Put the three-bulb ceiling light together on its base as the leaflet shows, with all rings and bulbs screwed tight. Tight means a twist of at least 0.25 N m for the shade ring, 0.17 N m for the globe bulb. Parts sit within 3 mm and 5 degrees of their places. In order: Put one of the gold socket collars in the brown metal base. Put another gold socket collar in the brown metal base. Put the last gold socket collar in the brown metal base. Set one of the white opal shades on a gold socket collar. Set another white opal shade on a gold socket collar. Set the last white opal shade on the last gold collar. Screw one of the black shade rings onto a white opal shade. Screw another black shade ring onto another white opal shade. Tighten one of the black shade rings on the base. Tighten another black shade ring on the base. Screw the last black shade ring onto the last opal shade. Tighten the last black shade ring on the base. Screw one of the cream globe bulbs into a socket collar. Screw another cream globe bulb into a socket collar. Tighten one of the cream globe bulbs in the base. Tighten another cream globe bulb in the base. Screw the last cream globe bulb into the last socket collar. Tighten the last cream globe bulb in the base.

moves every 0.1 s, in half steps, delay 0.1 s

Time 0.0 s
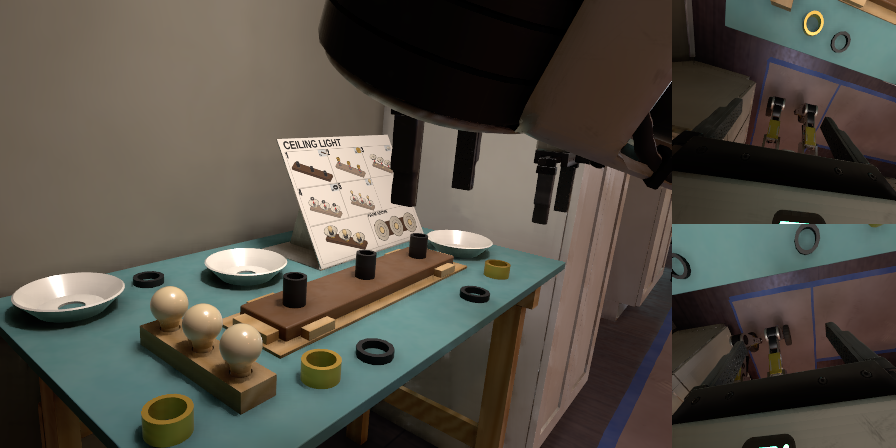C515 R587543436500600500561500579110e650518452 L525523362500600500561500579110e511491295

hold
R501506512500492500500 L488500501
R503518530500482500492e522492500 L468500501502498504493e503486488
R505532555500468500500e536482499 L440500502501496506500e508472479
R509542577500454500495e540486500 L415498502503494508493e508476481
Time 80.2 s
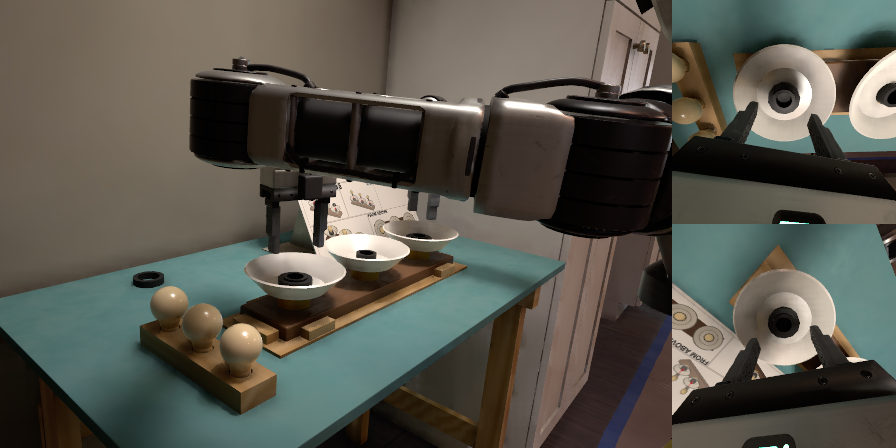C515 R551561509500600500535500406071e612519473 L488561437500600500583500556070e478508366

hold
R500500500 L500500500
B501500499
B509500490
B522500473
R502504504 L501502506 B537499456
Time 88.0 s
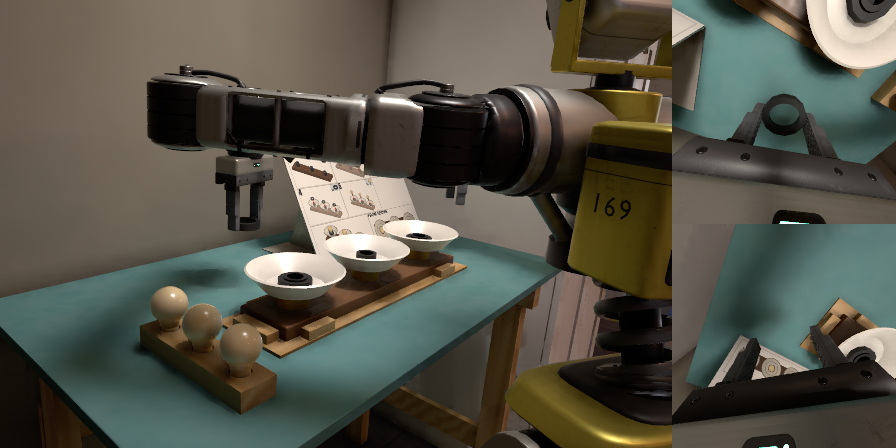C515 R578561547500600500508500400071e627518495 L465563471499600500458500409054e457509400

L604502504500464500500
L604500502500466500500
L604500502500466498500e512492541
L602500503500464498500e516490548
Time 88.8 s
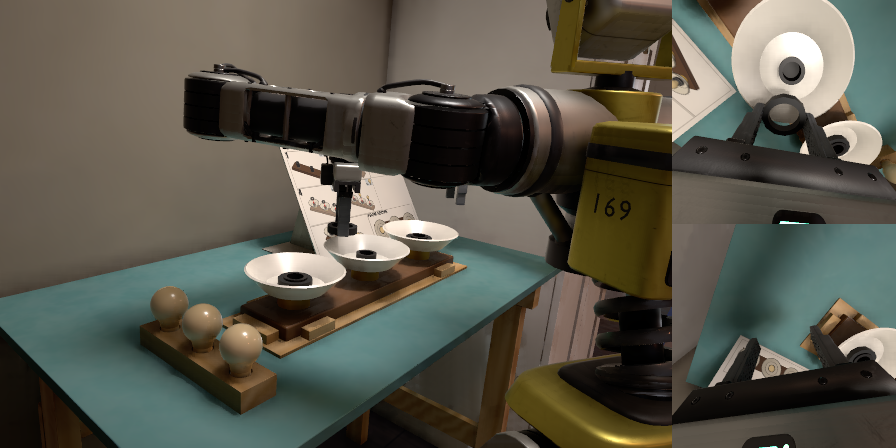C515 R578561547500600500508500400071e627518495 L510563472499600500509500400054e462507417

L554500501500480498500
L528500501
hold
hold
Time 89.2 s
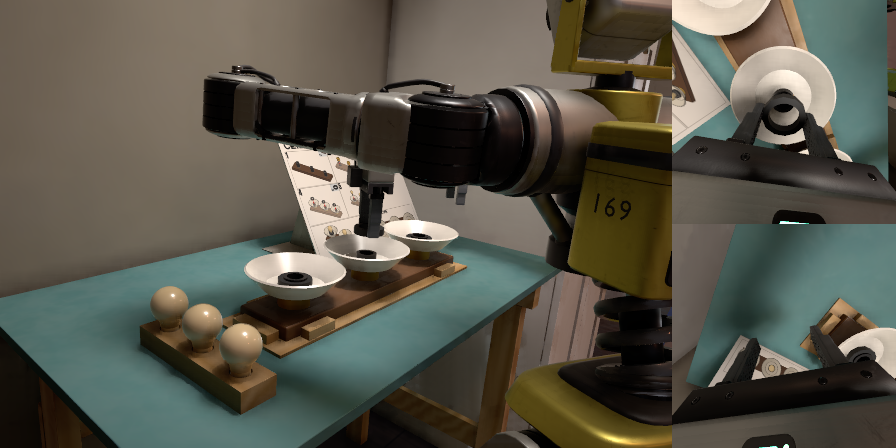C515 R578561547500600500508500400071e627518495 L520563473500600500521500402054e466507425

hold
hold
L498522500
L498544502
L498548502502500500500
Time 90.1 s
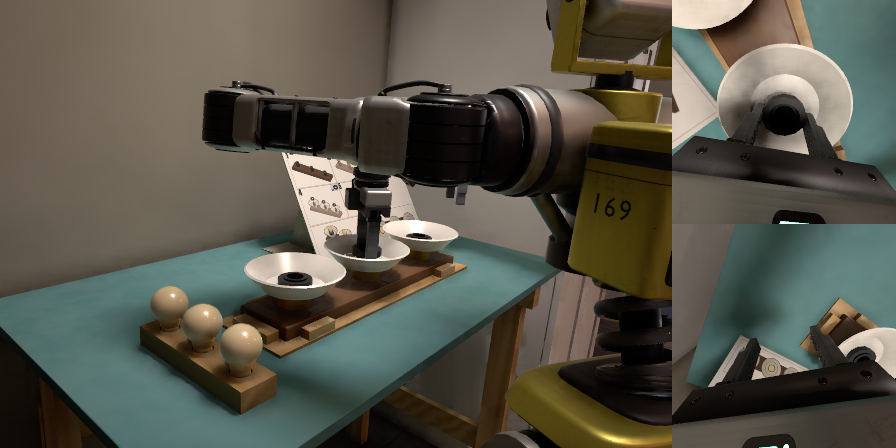C515 R578561547500600500508500400071e627518495 L519574473500600500520500402054e466512425

L500504500
hold
hold
L500504500500524500500
L500504500500550500500
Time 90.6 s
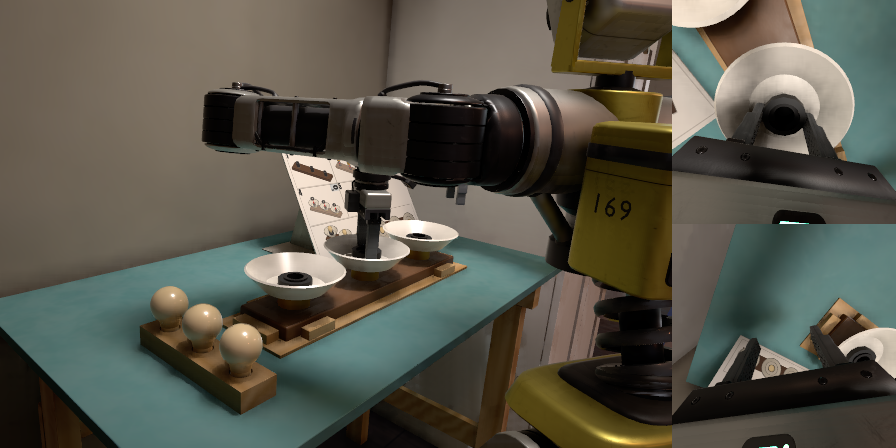C515 R578561547500600500508500400071e627518495 L519575473500600501520501402054e466512425

L500504502500580500500e500492502
L500504502500604500500
L500504502500614500500
L500504502500616500500
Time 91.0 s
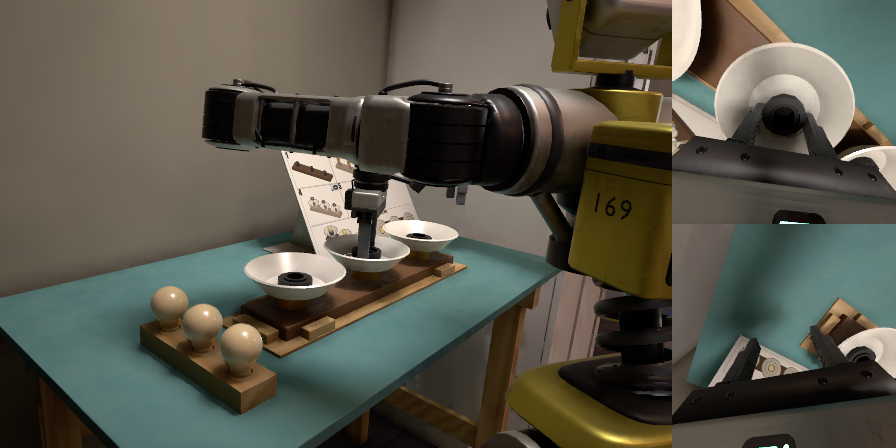C515 R578561547500600500508500400071e627518495 L519575473500600500466501406054e466511425

L500504502500618500500
L500504502500618500500e502498504
L500504502500618500500
L500504502500616500500
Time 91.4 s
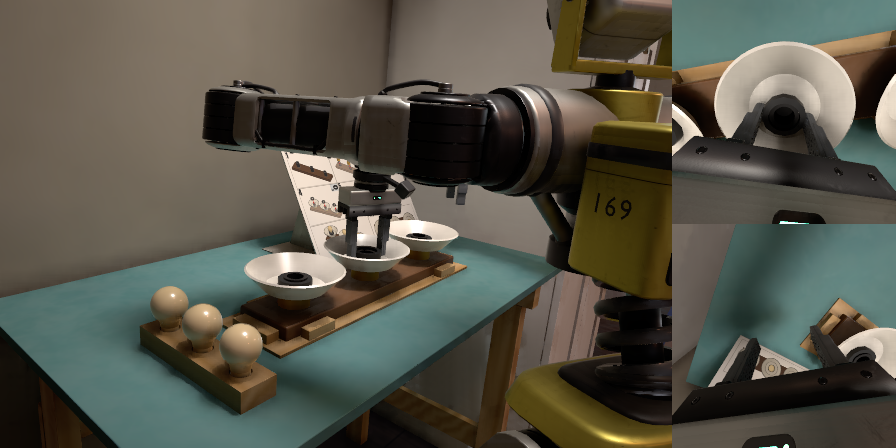C515 R578561547500600500508500400071e627518495 L520575473500600500406500465054e466511425

L500504502500616500500
L502504502500618500500e502496504
L502504500500618500500
L500504500500618500500
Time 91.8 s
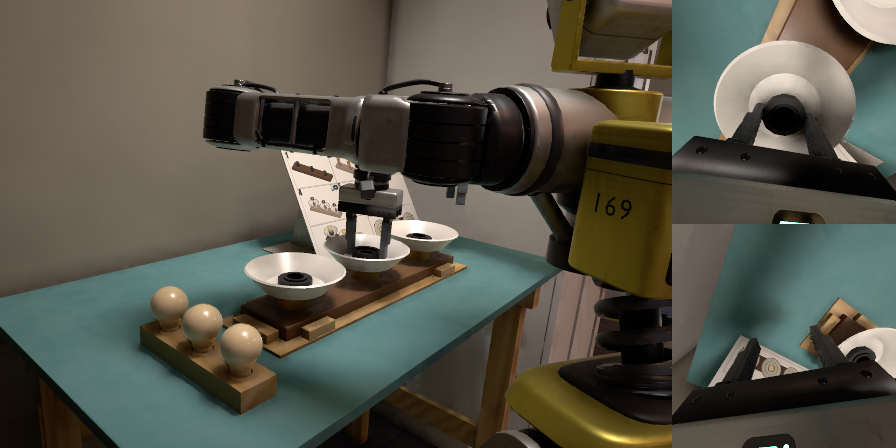C515 R578561547500600500508500400071e627518495 L520575473500600500413500549054e467511426

L500504500500618500500
Re500502500 L500504500500616500500e502496502
L500504500500616500500
L500504500500618500500
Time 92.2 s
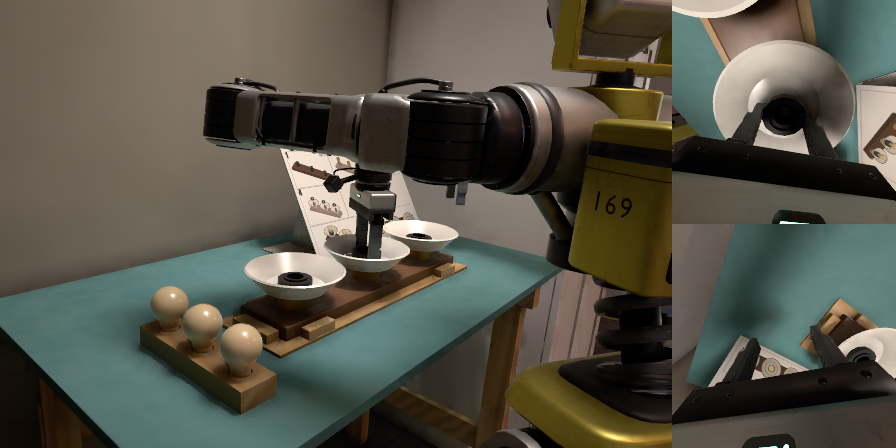C515 R578561547500600500508500400071e627518495 L520575473500600500480500598054e467510426

L500504500500618500500
L500504500500618500500
L500504500500618500500e500496500
L500504500500618500500
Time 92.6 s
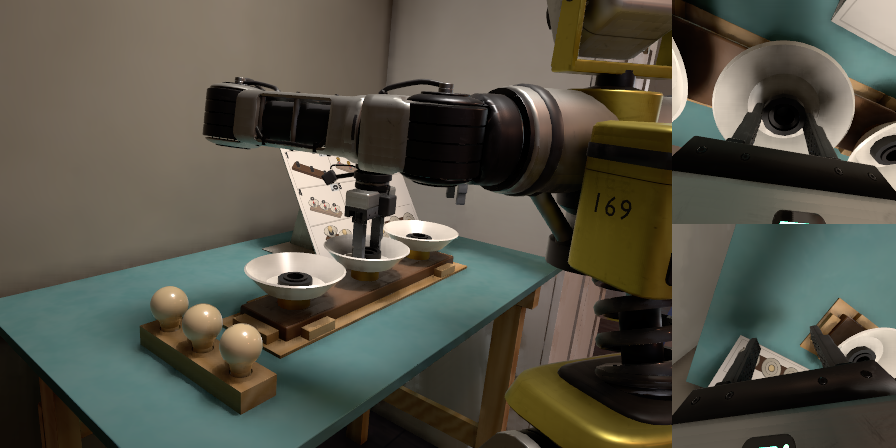C515 R578561547500600500508500400071e627518495 L520575473500600500562500578054e467511426

L500504500500616500500
L500504500500616500500
L500504500500618500500
Re502500500 L500504500500610500500e502494502
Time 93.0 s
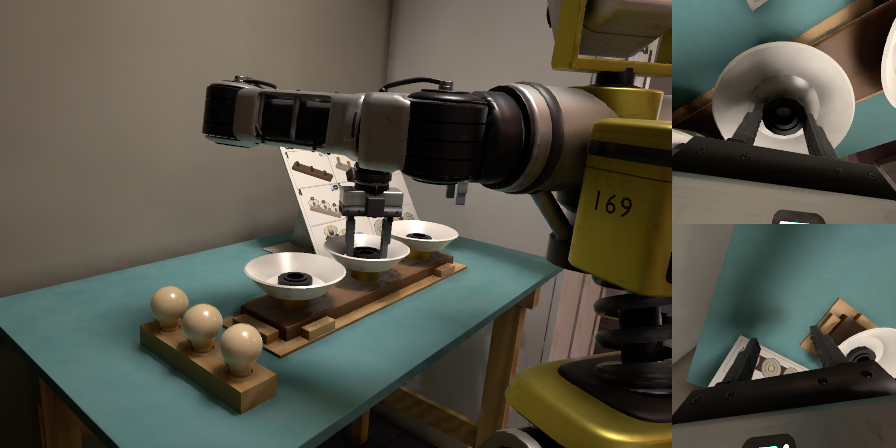C515 R578561547500600500508500400071e627518495 L520575473500600500600500504054e466510425

L500504500500570500500
hold
hold
hold
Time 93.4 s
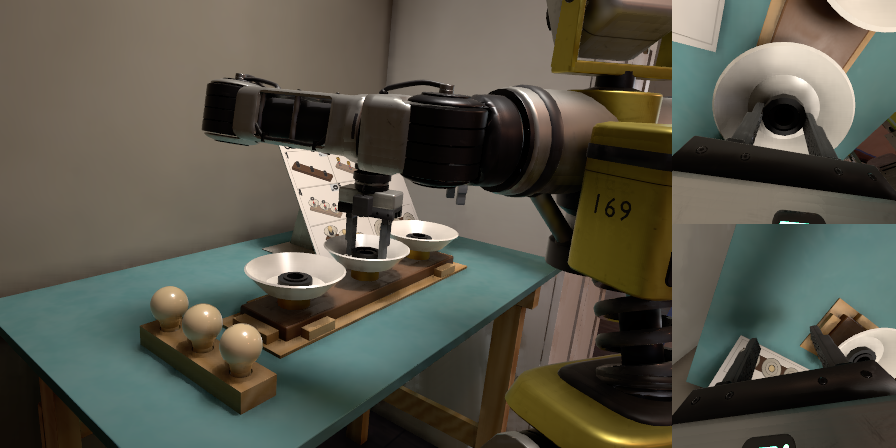C515 R578561547500600500508500400071e627518495 L520575473500600501588500453054e467509425

L500504500500502500516
hold
hold
hold
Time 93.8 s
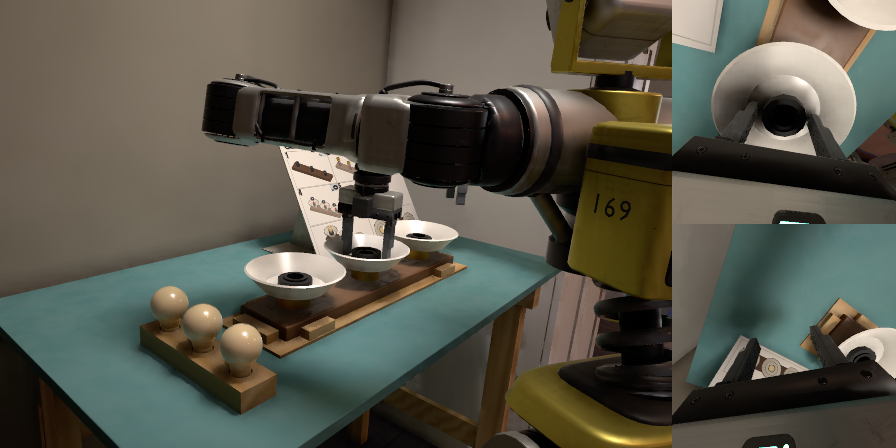C515 R578561547500600500508500400071e627518495 L520576473500600500588500453070e467509425

L500500500500472500500
L500500500500424500500
L500498500500392500500
L500498500500382500500
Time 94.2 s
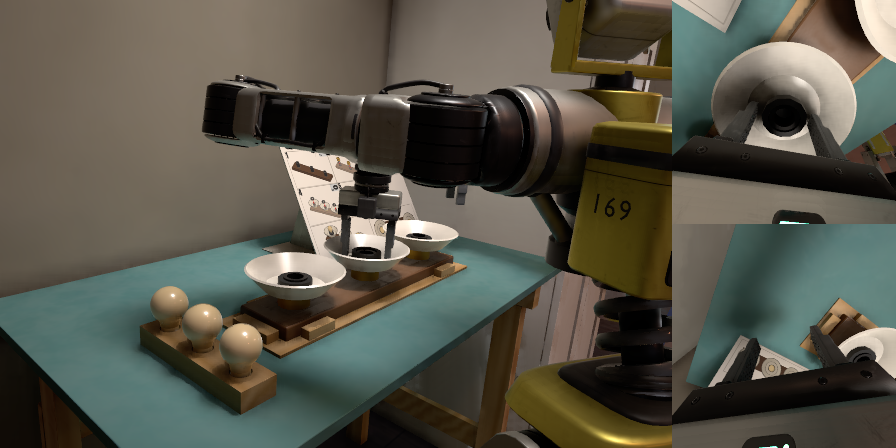C515 R578561547500600500508500400071e627518495 L520576473500600500599500487070e467510425

L500500500500380500500e500498500
L500500502500380500500
L502500502500380500500
L502500500500380500500
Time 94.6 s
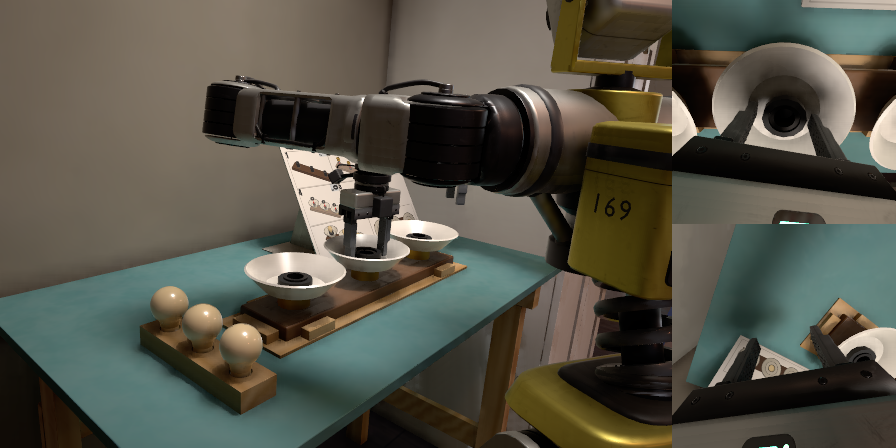C515 R578561547500600500508500400071e627518495 L520576473500600500572500569070e467510426

L500500500500380500500e498498498
L500500500500380500500
L500500500500380500500
L500500500500380500500
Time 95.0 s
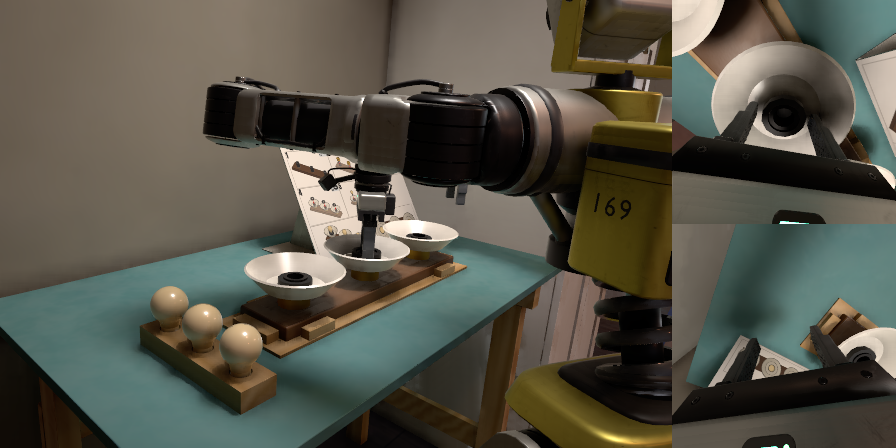C515 R578561547500600500508500400071e627518495 L520576473500600500490500600070e467510426

L498498500502380502500
L500498500502380502500e500498500
L500500500500380500500
L500500500500380500500
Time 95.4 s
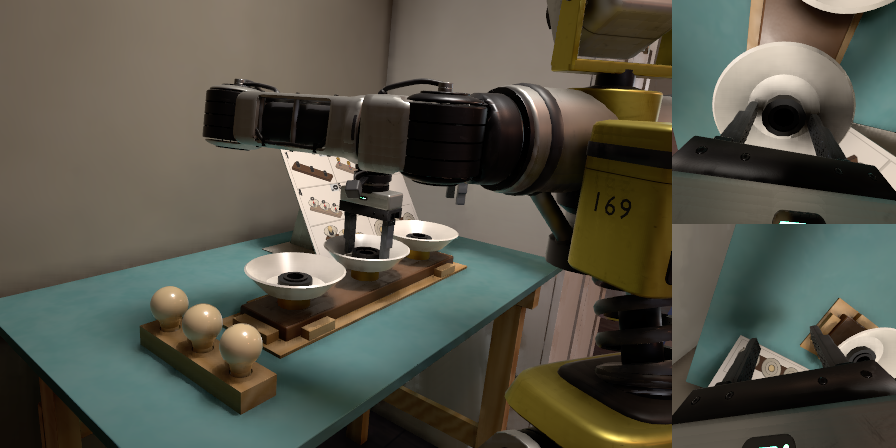C515 R578561547500600500508500400071e627518495 L520575473500600500416500554070e467511425

L500500500500380500500e498500500
L502500500500380500500
L500500500500380500500
L500500500500380500500
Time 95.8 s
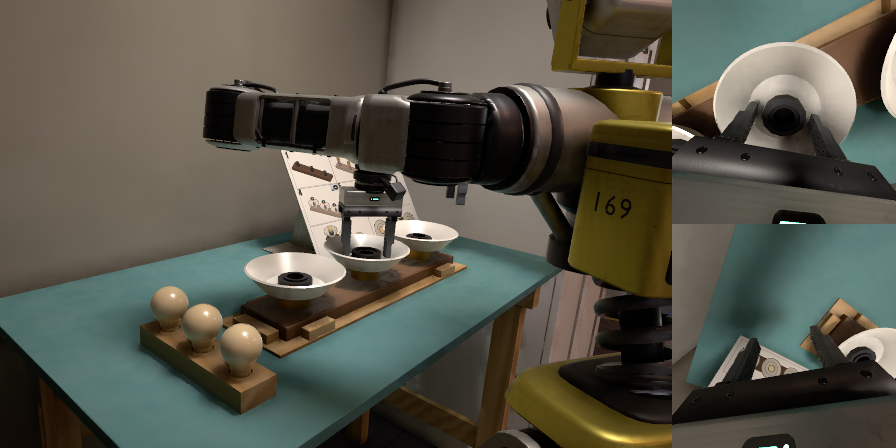C515 R578561547500600500508500400071e627518495 L520575473500600500405500468070e467511425

L500500500500394500500e500498502
L500500500500418502500
L500500500500450502475
L500500500500478500500
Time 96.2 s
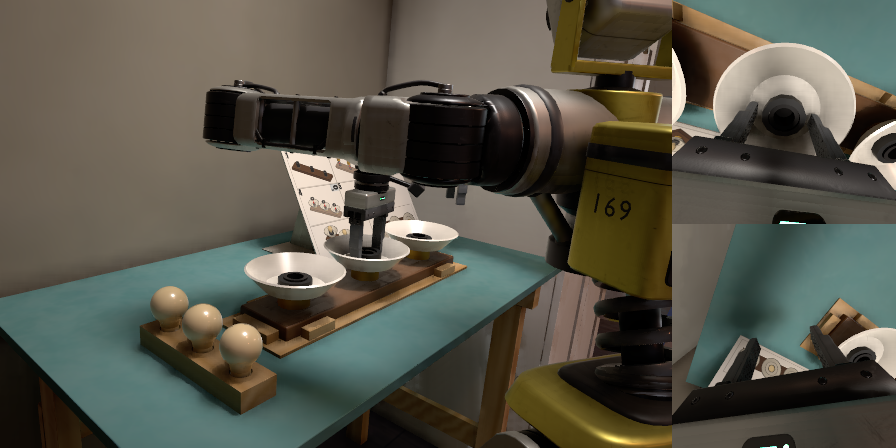C515 R578561547500600500508500400071e627518495 L520575473500600500449500414070e467512425

hold
hold
hold
hold
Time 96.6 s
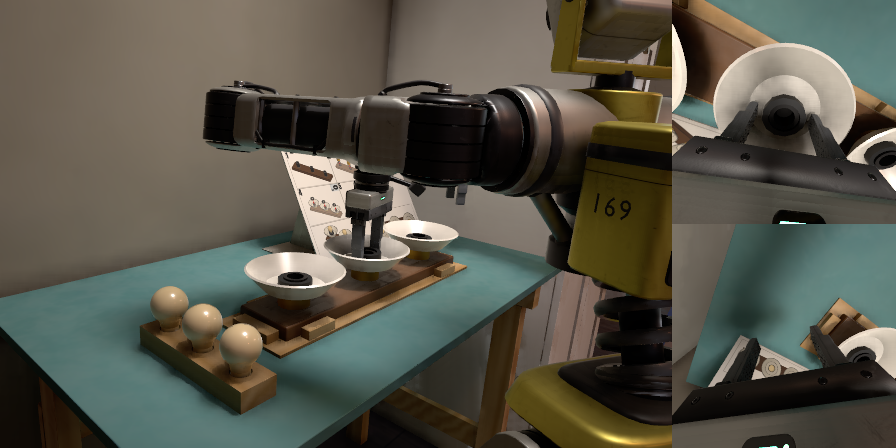C515 R578561547500600500508500400071e627518495 L520575473500600500453500412066e467512425

hold
hold
L500500500500526500500
L500500500500572500500
L500500500500604500500
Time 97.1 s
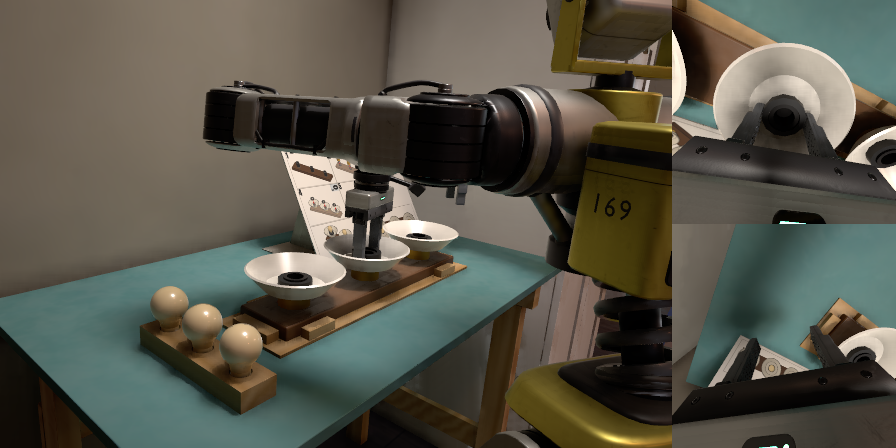C515 R578561547500600500508500400071e627518495 L520575473500600500447500415054e467512425

L500500500500612500500e498496500
L500500500500614500500
L500500500500614500500
L500500500500614500500
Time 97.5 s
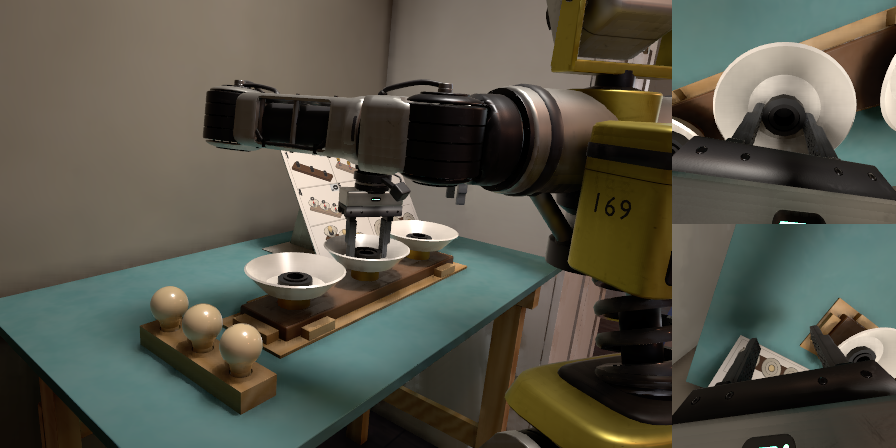C515 R578561547500600500508500400071e627518495 L520575473500600500402500480055e467511426

L500500500500614500500e500494502
L500500500498616500500
L500500500498616500500
L500500500498614500500
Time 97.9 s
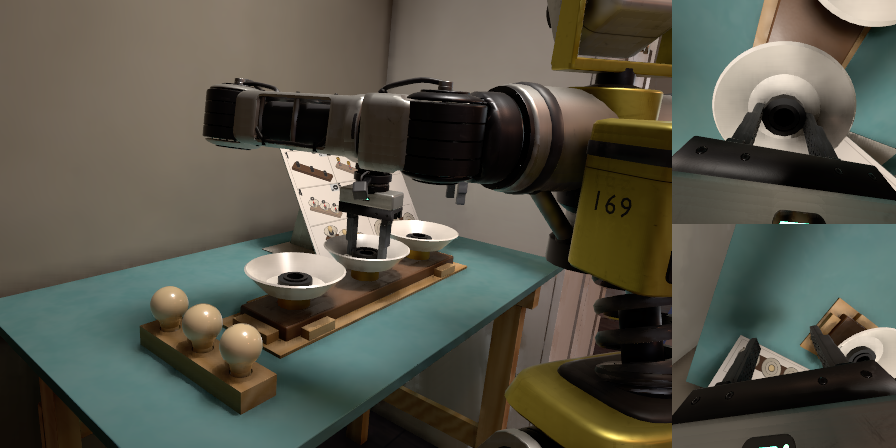C515 R578561547500600500508500400071e627518495 L520576473500600500421499561055e467511426

L500500500498614500500
Re500502500 L500500500498614500500e502494502
L500500500498614500500
L500500500498614500500
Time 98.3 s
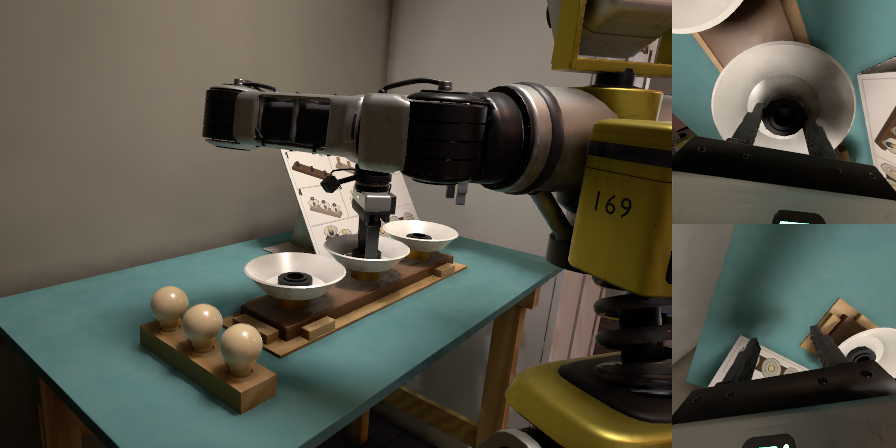C515 R578561547500600500508500400071e627518495 L520576473500600501494499600055e467511425

L500500500498616500500
L500500500498616500500e502494502
L500500500498614502500
L500500502498614502500
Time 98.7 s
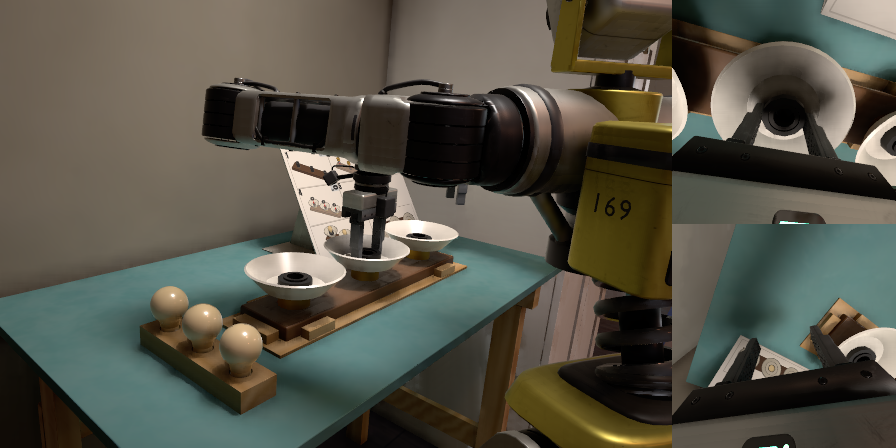C515 R578561547500600500508500400071e627518495 L520576473500600501572499570055e466510425

L500500502498614502500
L500500502500614502500
L500500502500614502500e504492504
L500500502500590502500
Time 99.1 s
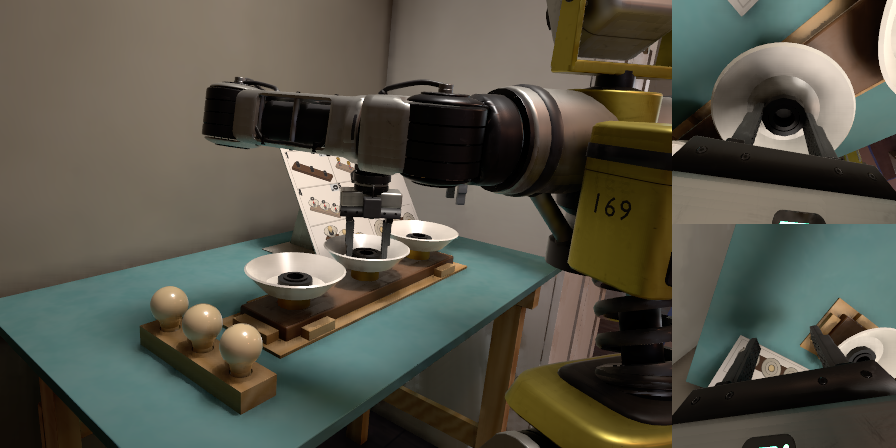C515 R578561547500600500508500400071e627518495 L520576473500600500600500492055e466510425

L500500502500544502500
hold
hold
L500500502500500502516
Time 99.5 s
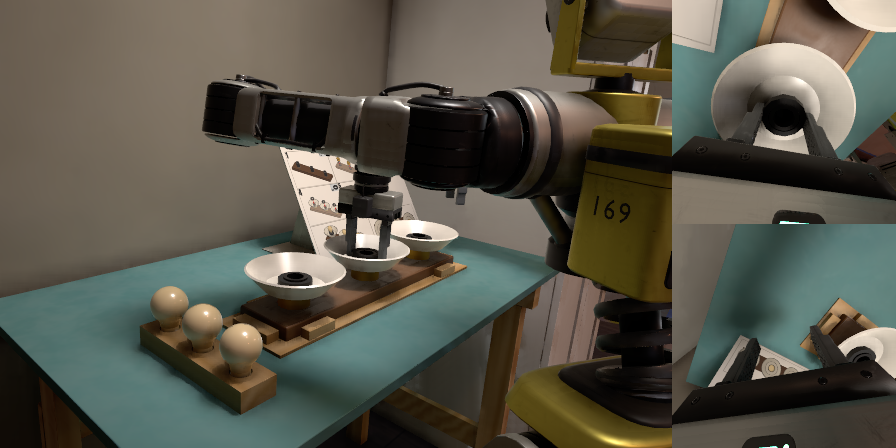C515 R578561547500600500508500400071e627518495 L520576473500600500588500453054e467510426

hold
L500500500
hold
L500500498500492500500
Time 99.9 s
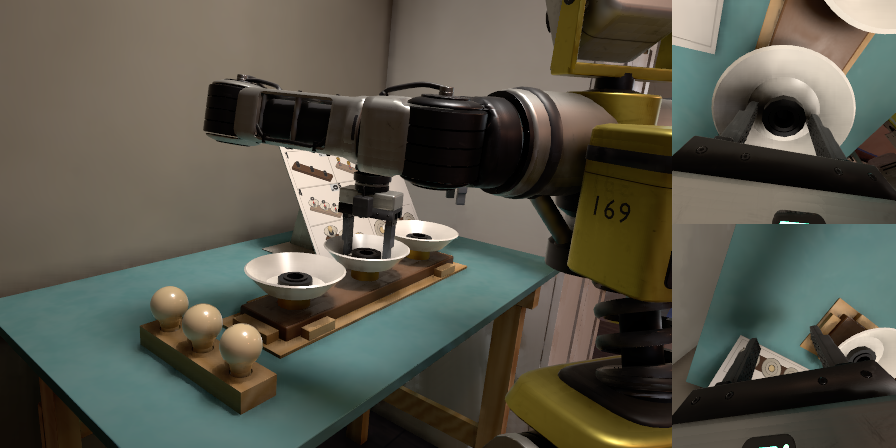C515 R578561547500600500508500400071e627518495 L520576473500600500588500453070e467509426

L500500500500450500500
L500500500500404500500
L500500500500384500500
L500500500502382500500
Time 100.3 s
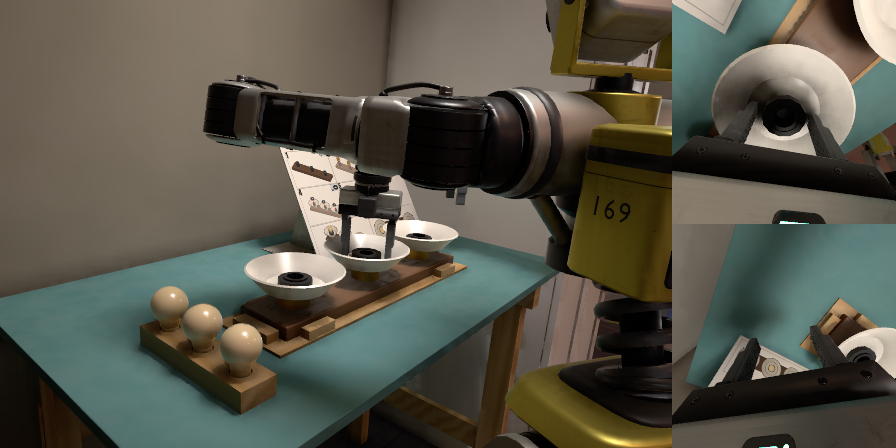C515 R578561547500600500508500400071e627518495 L520576473500600500599500487071e467510426

L500500500502380500500e498496498
L500500500500380500500
L500500500500380500500
L500502500500380500500
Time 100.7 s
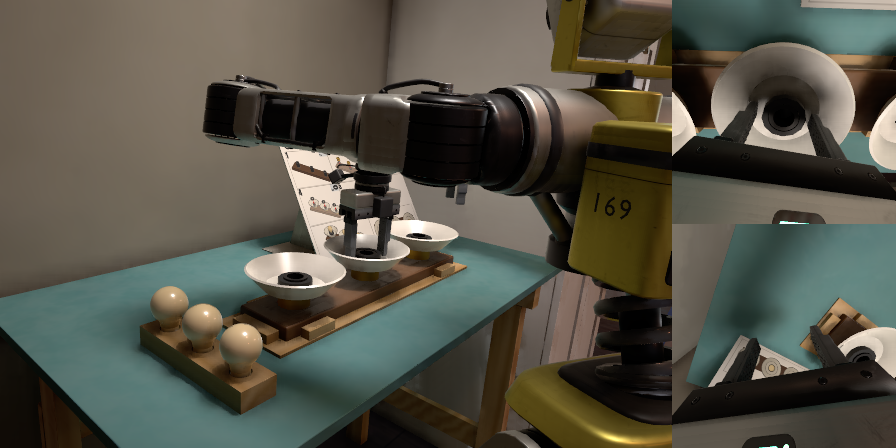C515 R578560547500600500508500400071e627518495 L520576473500600500572500569071e467510426

L500500500500380500500
L500500500500380500500e500496498
L500500500502380500500
L500500500502380500500
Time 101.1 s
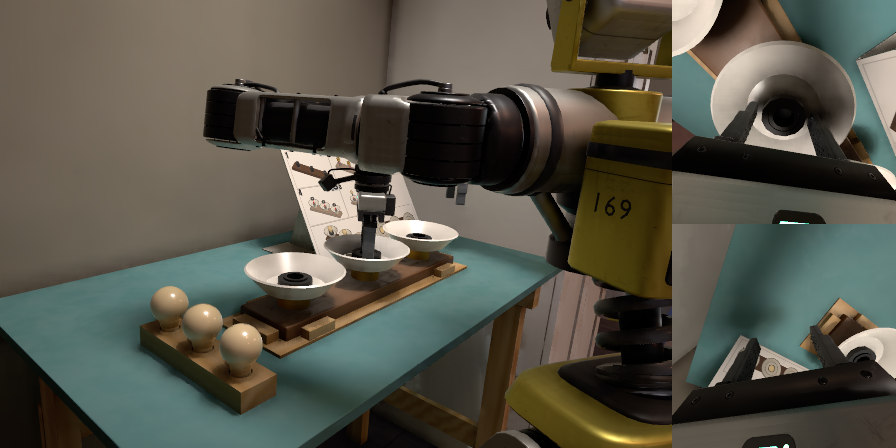C515 R578561547500600500508500400071e627518495 L520576473500600500491500600071e467511426

L500500500500380500500
L500500500500380500500
L500500500500380500500e500500502
L500500500500380500500
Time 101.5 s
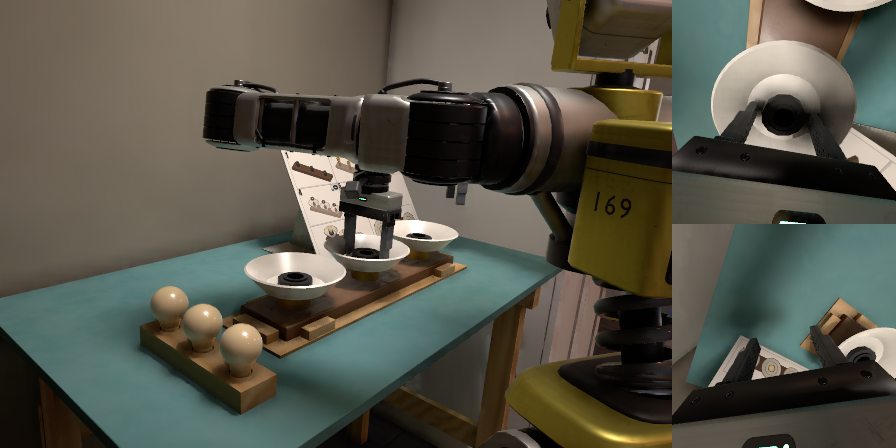C515 R578561547500600500508500400071e627518495 L520576473500600500416500555071e467512425

L500500500500380500500
L500500500500380500500
L500500500500380500500e500496502
L500500500500384500500
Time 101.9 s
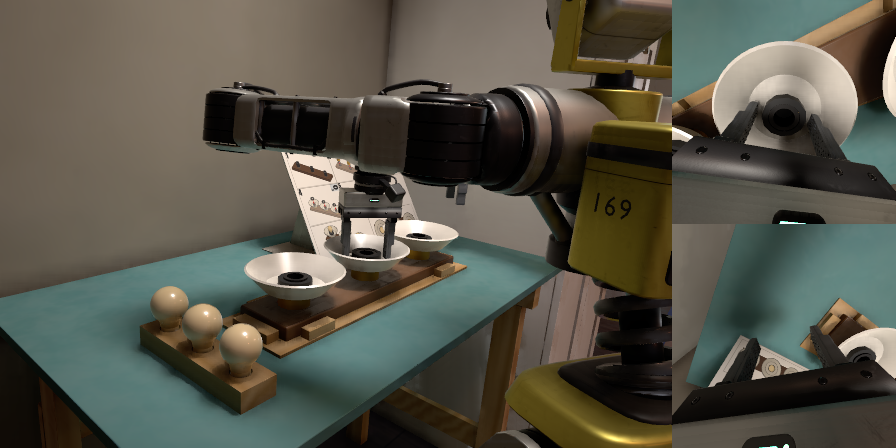C515 R578561547500600500508500400071e627518495 L520576473500600500405500468071e466512425

L500500500500406500500
L500500500500432500475
L500500500500464502500
hold
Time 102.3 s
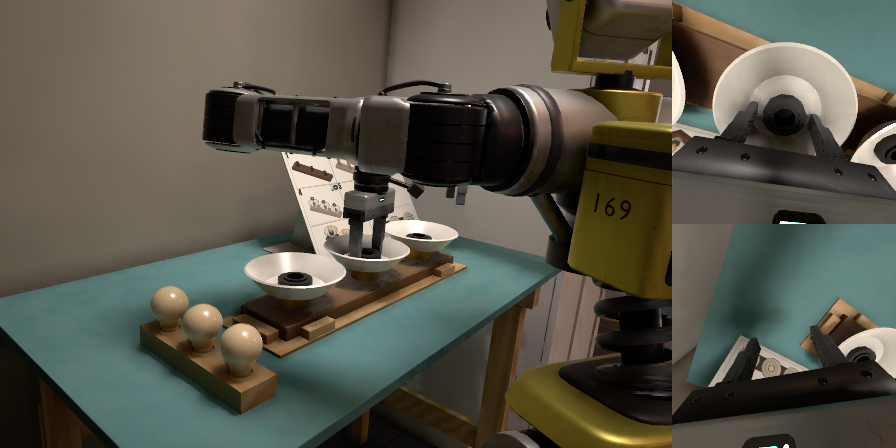C515 R578561547500600500508500400071e627518495 L520576473500600500448500414069e466512425

L502500500500500500500
L502500500500508500500
L502500500500548500500
L502500500500592500500
